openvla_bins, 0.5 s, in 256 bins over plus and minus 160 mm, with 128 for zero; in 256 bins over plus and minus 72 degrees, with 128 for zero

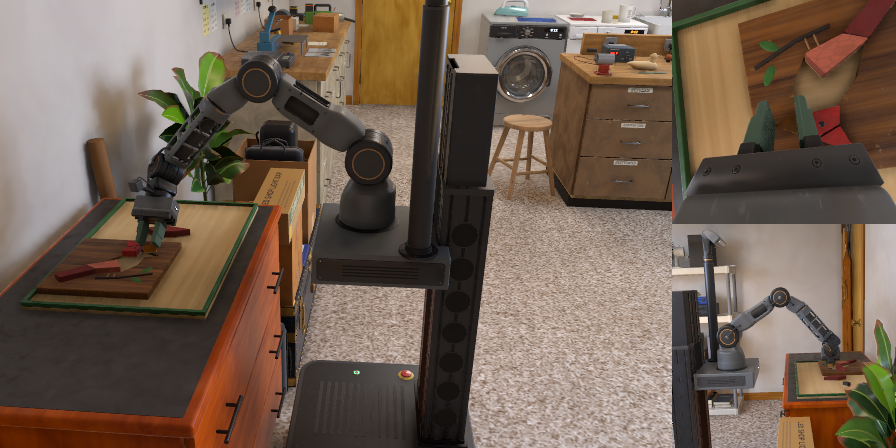R -445 37 1569, -12 91 -40, -99 -7 13, 27. Base. Camera 755, 1 -91 -41

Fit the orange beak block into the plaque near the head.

127 133 130 128 128 128 62 128 128 128
